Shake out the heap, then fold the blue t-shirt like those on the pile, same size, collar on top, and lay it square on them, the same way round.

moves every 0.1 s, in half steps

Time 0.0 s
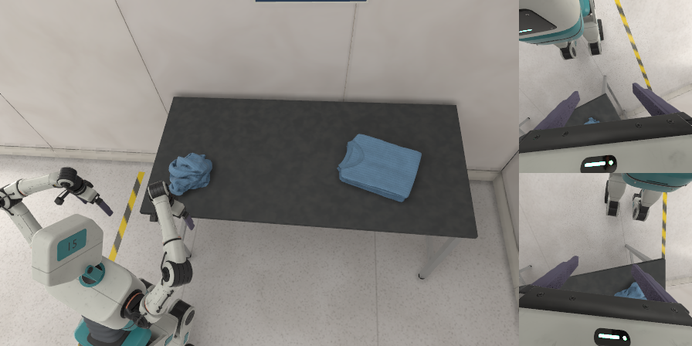C559 R378874415500600500411500546128e400819344 L288874434500600500411500546128e216828427

hold
B500500497
B501500489
B503500478
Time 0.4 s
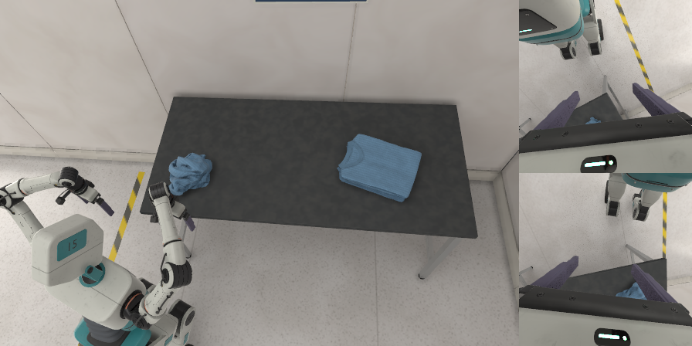C559 R380874413500600500412500548128e400819342 L290874434500600500412500548128e217828428

B505500467
R502500499 L503500501 B506500457
B506500449
R502500499 B507499441
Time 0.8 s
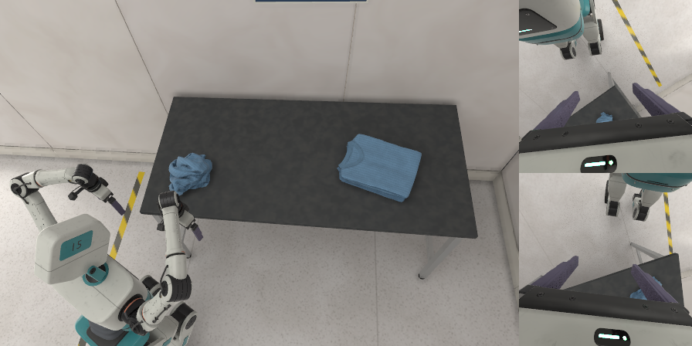C559 R391874403500600500420500560128e400819331 L304874437500600500420500560128e230828440

B508499434
B509499429
B510500426
R499500498 B510500424
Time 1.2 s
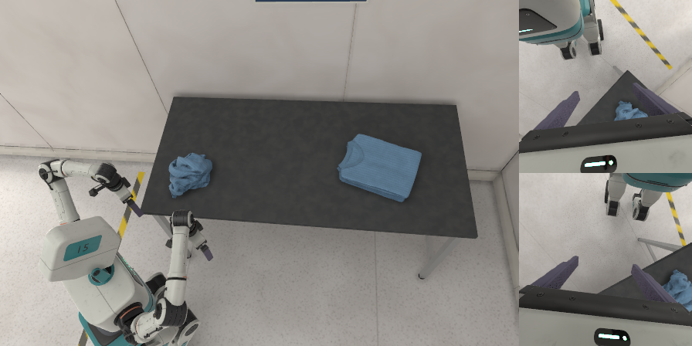C559 R404874383500600500436500576128e398819312 L328874436500600500435500576128e255828455

B510499423
L502500499 B509499425
B509499428
B509500432
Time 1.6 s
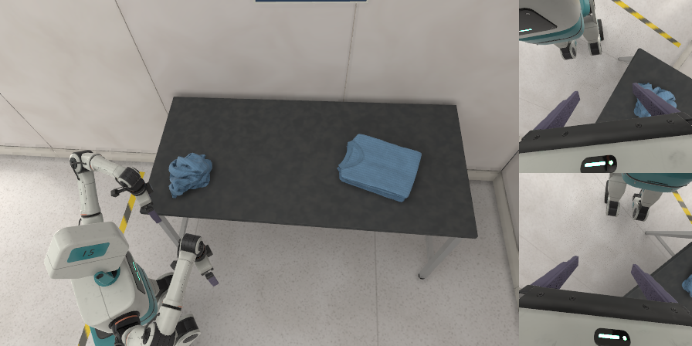C559 R414874361500600500455500589128e391820292 L351874429500600500455500589128e285828465

B508500437
B507500444
B506499453
L498500501 B505499462
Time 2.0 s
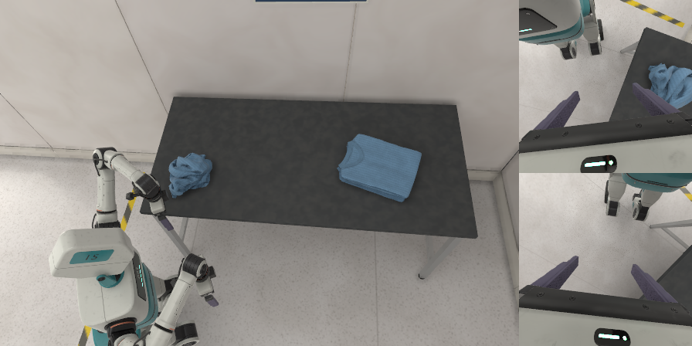C559 R417874344500600500470500595128e383820279 L367874422500600500470500595128e309828467

R501500502 B503500472
B502500482
R499498503 L497500502
B506500499
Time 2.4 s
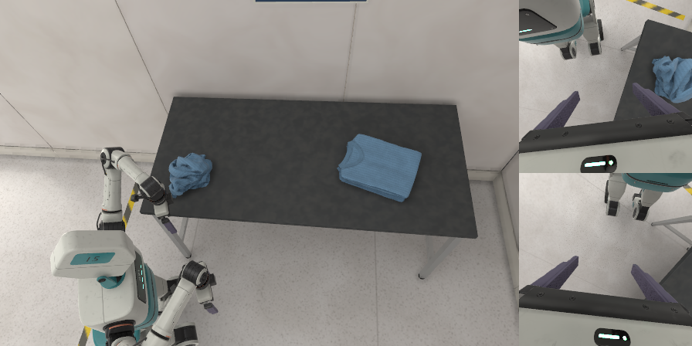C559 R418874339500600500474500597128e379819275 L370874419500600500474500597128e317828467

B516500501
B528500500
B538500500
B547500500
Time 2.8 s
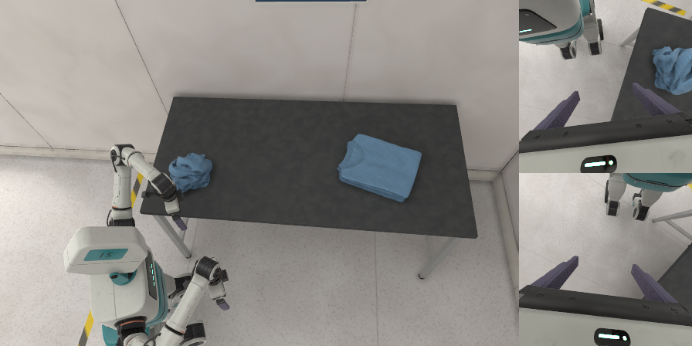C559 R430873343500600500474500597128e390819279 L383874423500600500474500597128e327828471

B554500500
B559500500
B562500500
B564500500
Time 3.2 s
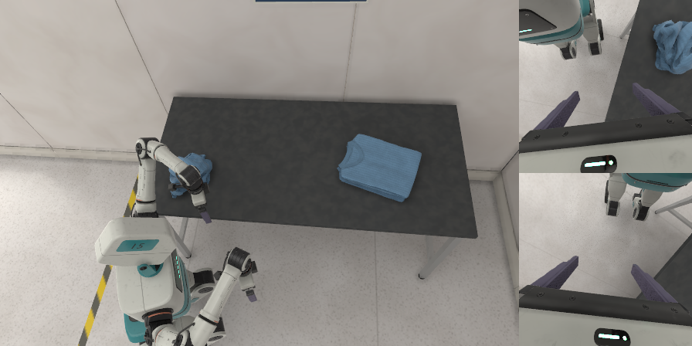C559 R456874350500600500474500597128e415819285 L409874430500600500474500597128e352828477

B564500500
B561500500
B557500500
R497500499 B550500500
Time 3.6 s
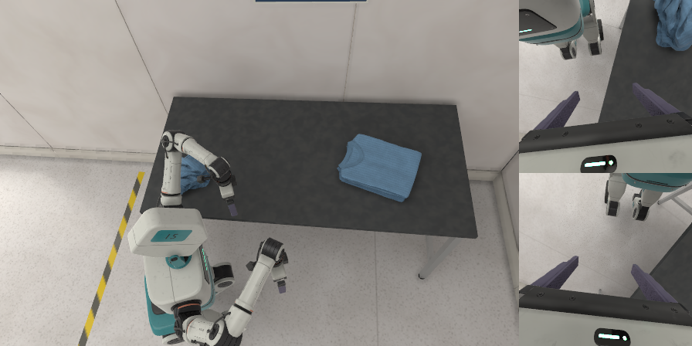C559 R482874357500600500474500597128e442819292 L435874437500600500474500597128e379828484

B542501501
B533501501
B523500500
B512499499
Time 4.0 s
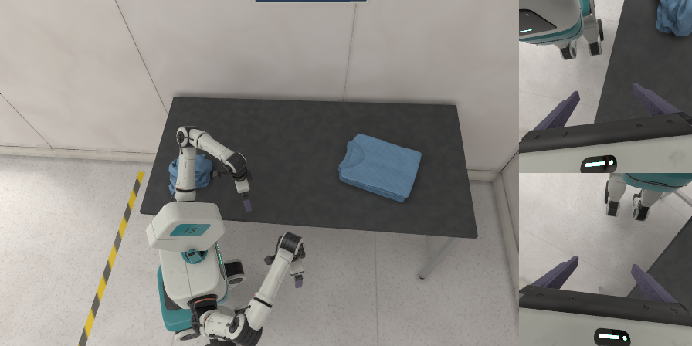C559 R495874361500600500474500597128e457819297 L448874441500600500474500597128e394828489

B503500502
B500500508
B502500516
B504500525
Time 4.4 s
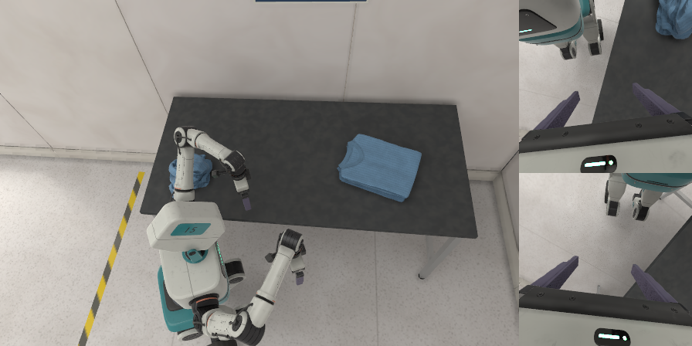C559 R496874364500600500471500596128e460819299 L446874443500600500471500596128e392828489

B505500533
R499500503 B505500541
L498500501 B506500548
B507501554
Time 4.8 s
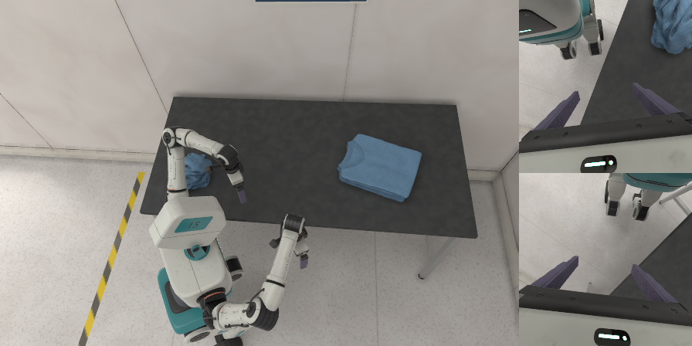C559 R498874380500600500458500591128e470819309 L438874451500600500458500591128e379828490

B508501560
B508500566
B508500571
R500500500 B509501574
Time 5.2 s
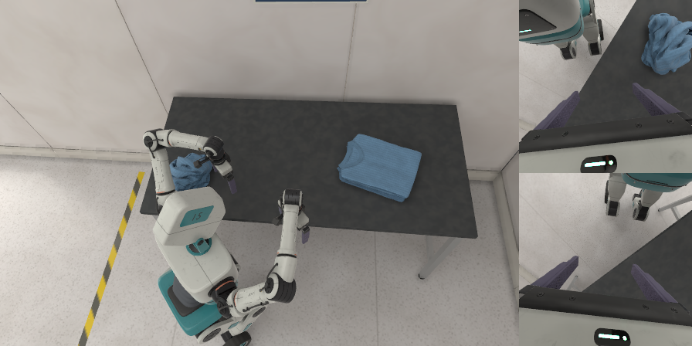C559 R497874405500600500440500580128e484819329 L424874461500600500440500580128e359828487

R499500503 L498500501 B509501577
B509501579
B510501580
B510500580
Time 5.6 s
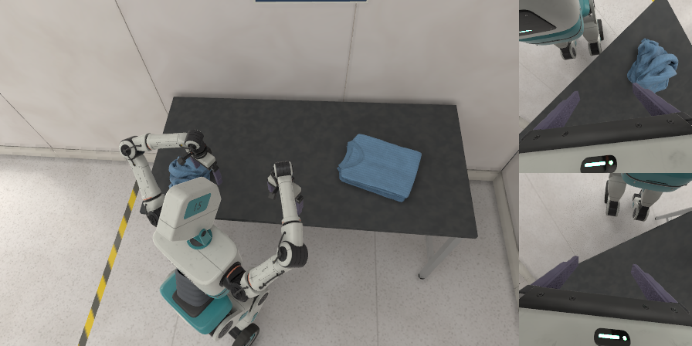C559 R489874433500600500422500563128e495819356 L404874470500600500422500563128e335828479

R500500500 B510500579
B509501578
B509501575
B508501572
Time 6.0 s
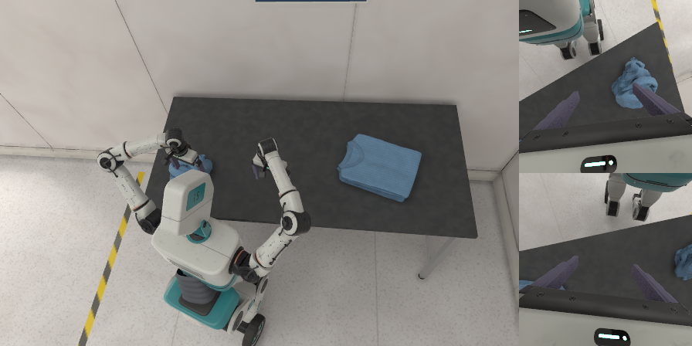C559 R475874458500600500410500543128e500819385 L384874473500600500410500543128e315828465

B508500567
B508500562
B507500556
B506501550
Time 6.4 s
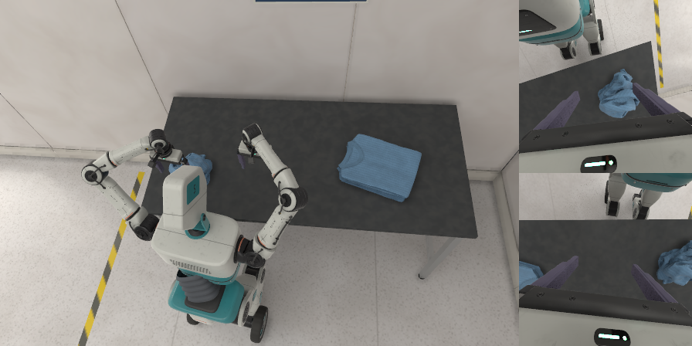C559 R461874474500600500403500525128e498819408 L368874472500600500403500525128e301828451

B505501543
R502500499 B504500536
L503500501 B503500528
B503500519
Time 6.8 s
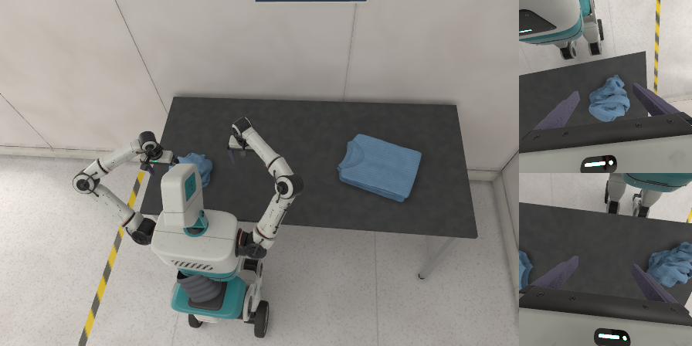C559 R452874482500600500401500515128e495819421 L360874470500600500401500515128e294828441

B502500511
R502500499 L501500502
hold
hold
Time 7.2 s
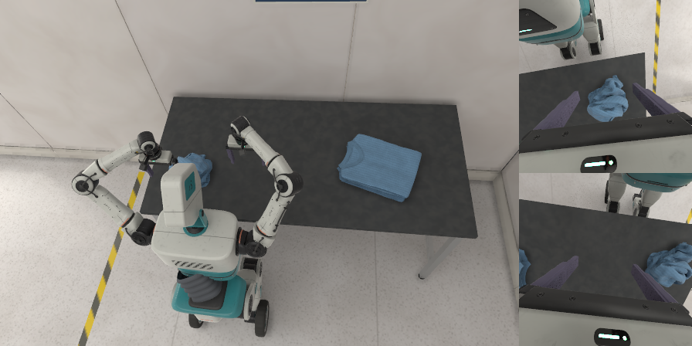C559 R451874482500600500401500514128e495819423 L359874470500600500401500514128e294828440

hold
hold
B500500506
B500500519
B500500534
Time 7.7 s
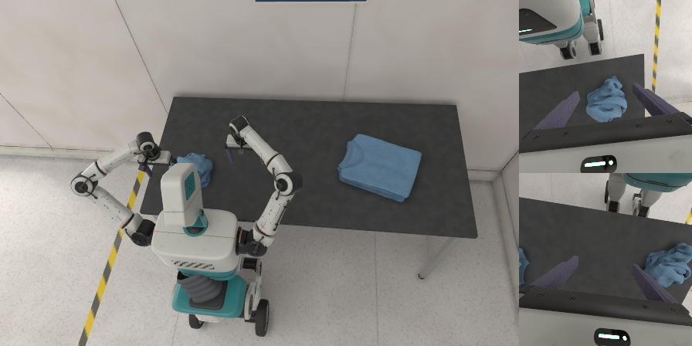C559 R449874484500600500401500511128e494820425 L357874469500600500401500511128e292828437

L497500499 B500500547
R498500501 B500500558
B500500565
R497500499 B500500569
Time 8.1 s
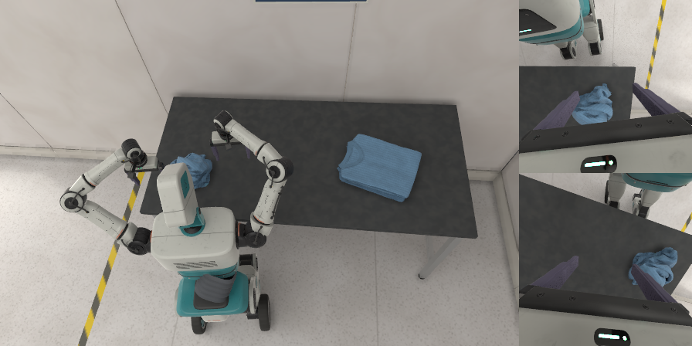C559 R431874491500600500400500494128e486820441 L343874461500600500400500494128e285828418

B500500568
B500500564
B500500557
B500500547
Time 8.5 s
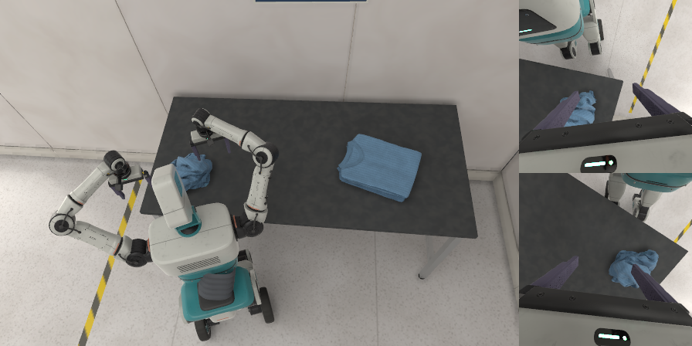C559 R409874495500600500403500475128e473819457 L329874448500600500403500474128e281828395

B500500534
R503500501 B500500518
hold
R503500501 L501500502
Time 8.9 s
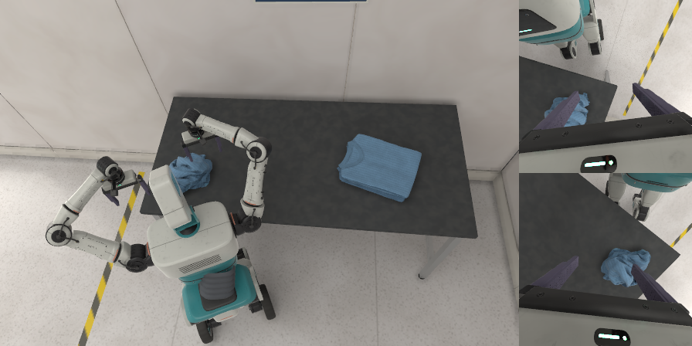C559 R402874496500600500405500468128e468819462 L325874444500600500405500468128e280828387

L501500502
hold
hold
R491500501500512500497
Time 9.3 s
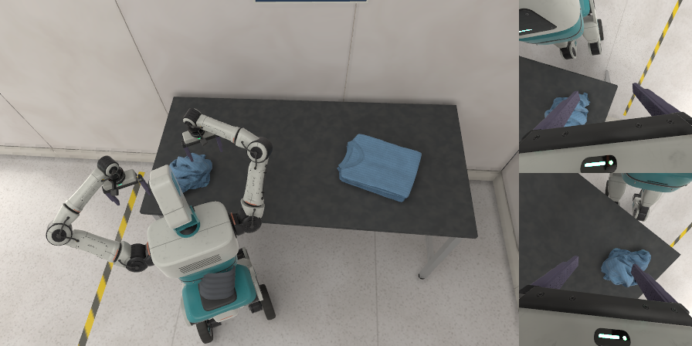C559 R402874496500600500405500468128e468820462 L325874444500600500405500468128e280828388

R481500503501526502500
R476502504501530502500
R476504504501530502493
R474504505499530503500
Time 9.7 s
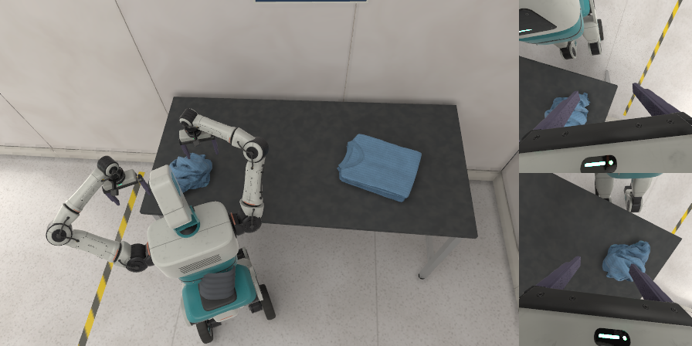C559 R398874496499600501401499489118e464818462 L325874444500600500405500468128e280828388

R474504505499530503500
R474506505501530502500
R473506506501528502494e479502509
R473506506499528503500
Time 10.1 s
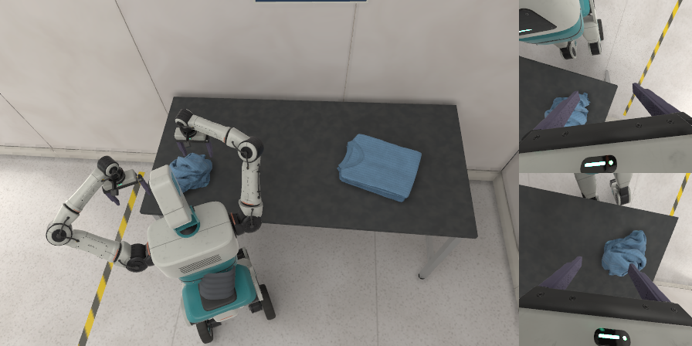C559 R392875498498600501401498512112e459818463 L325874444500600500405500468128e280828388

R473508506499530503497
R473508506501530502500e477504506
R473508506501528502497e479510512
R471510507501530502500e478506510
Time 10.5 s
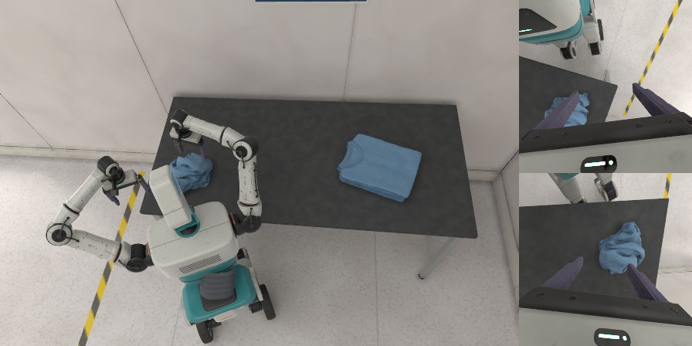C559 R386877499497600502406497535106e454819464 L325874444500600500405500468128e280828388

R471510507501530502496e475500502
R471510507501528502500e473498499
R471512507501528502497e473500499
R469512508499530503500e472500497
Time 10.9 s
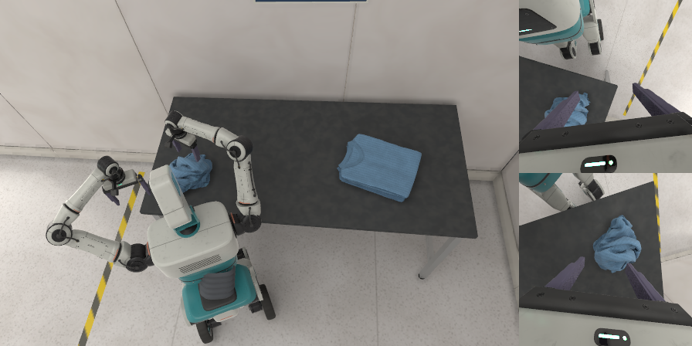C559 R379879501497600503417496555099e448819465 L325874444500600500405500468128e280828388

R468512507499530503497e470502498
R469512508501530502500e476508507
R469514508501530502497e477514513
R469514508501528502500
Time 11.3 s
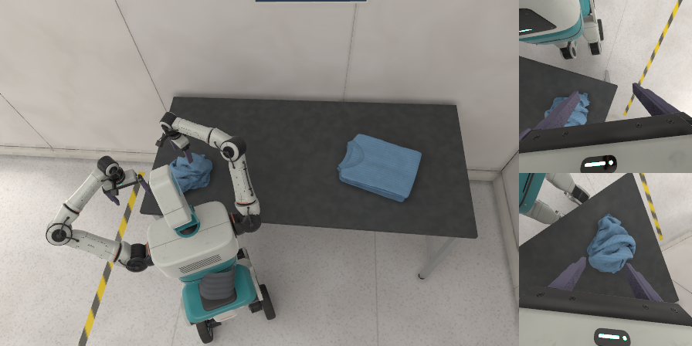C559 R372882502496600504432495573093e441821466 L325874444500600500405500468128e280828388

R467514508501528502497
R467512508502530503500
R469514508502530503497
R468518509499530503500
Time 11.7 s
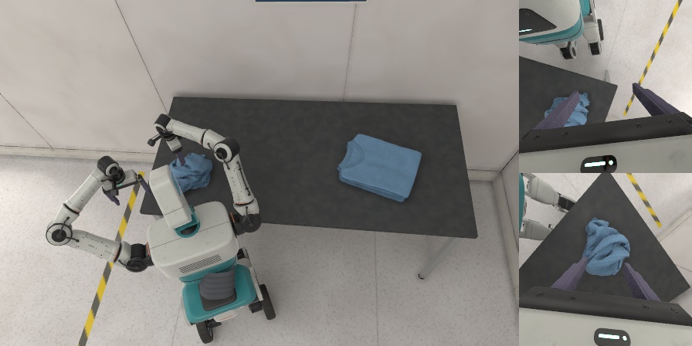C559 R365885504496600506451493587087e435822466 L325874444500600500405500468128e280828388

R465520509499530503497
R465524509501530504500
R465528509501530504497e474522512
R463530510501532504500e471526514
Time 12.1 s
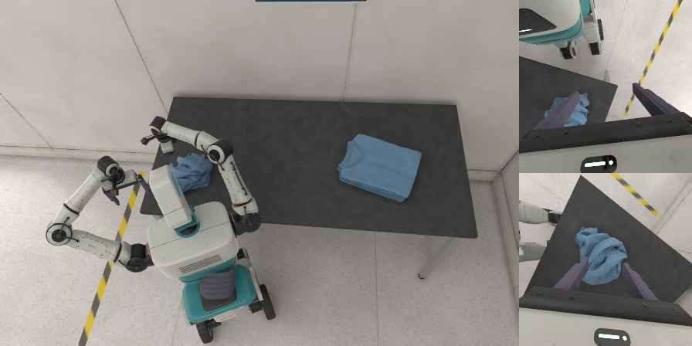C559 R357890506495600506473493596081e427826467 L325874444500600500405500468128e280828388

R462534511499532503497e469528511
R462536511501530504500
R462536511501530504497
R460536512501530504500e468538514
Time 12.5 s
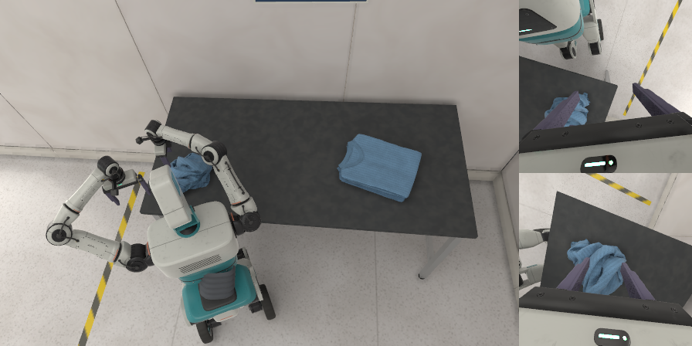C559 R349898509494600507497493600075e420832469 L325874444500600500405500468128e280828388

R462536511499528503500e469542516
R478524507499518503500e480522506
R492506503501506502500e496504501
R500498500
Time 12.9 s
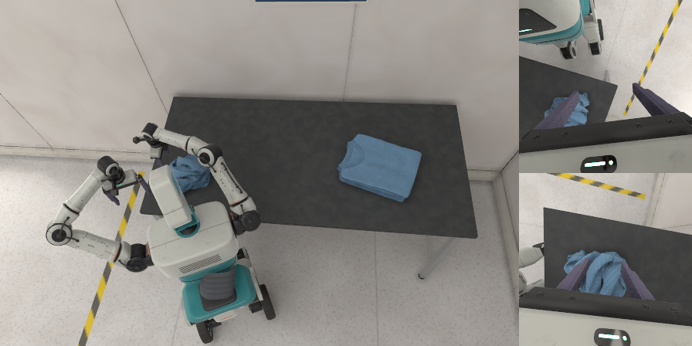C559 R344903510494599508511493599075e415838471 L325874444500600500405500468128e280828388

hold
R500504500500500500497
R499522503
R497544507
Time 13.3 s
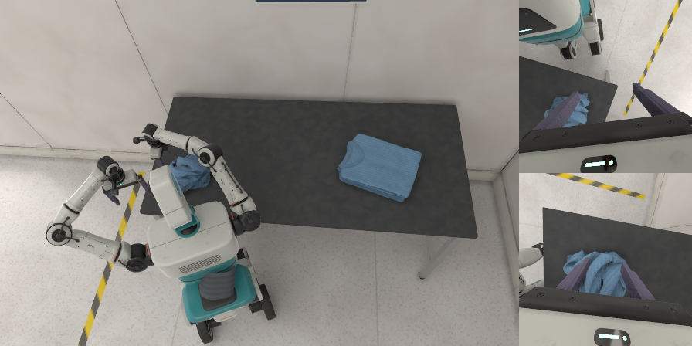C559 R344905510494599508511493599075e415839472 L325874444500600500405500468128e280828388

R496554508
R497554507
R497552507
R497554507501500502495e502528521
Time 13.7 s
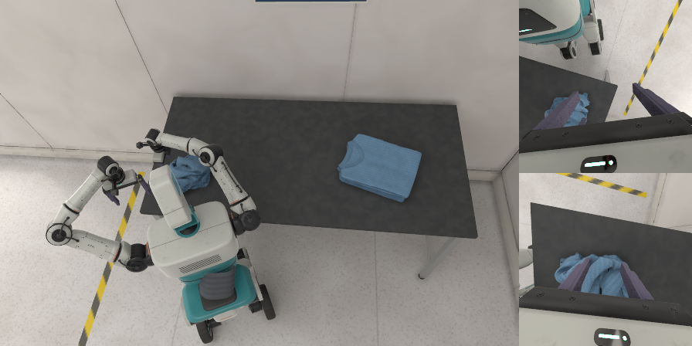C559 R343917512494599508511493599072e415843474 L325874444500600500405500468128e280828388

R496554508
R496552508
R496552505
R496548505
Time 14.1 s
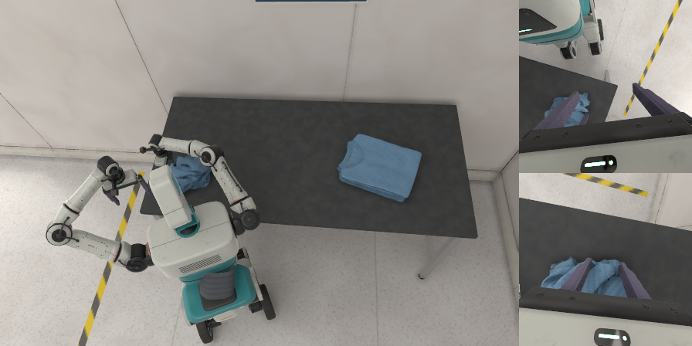C559 R342929513493599508511493599067e414850478 L325874444500600500405500468128e280828388

R498530504
R499510503500498500497e503510505
Re502506503
hold
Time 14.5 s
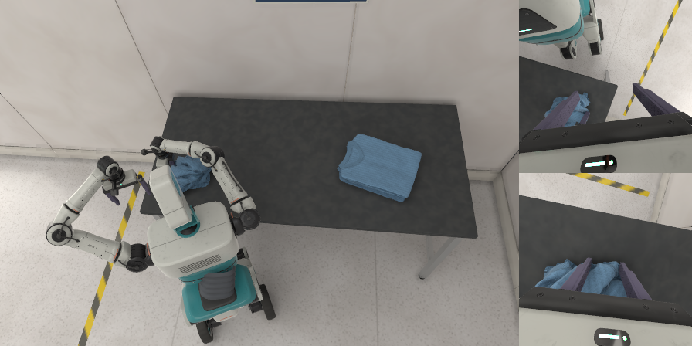C559 R342933514493599508510493599067e414852479 L325874444500600500405500468128e280828388

hold
hold
hold
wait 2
R500500500500500500490
